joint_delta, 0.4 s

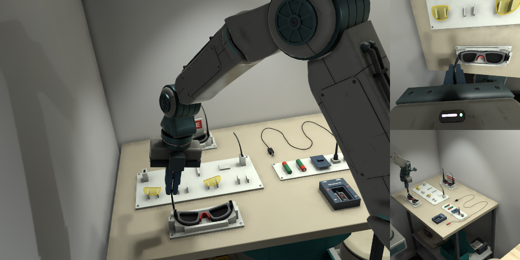R joints -33 25 3 103 13 45 25, 463 338 123, 0 22 -98, 5 -97 -22, 5. Torso joints 511. Camera -210 304 621, 88 -5 -46, -11 -99 -11

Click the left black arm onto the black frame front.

R502504501504501492497495
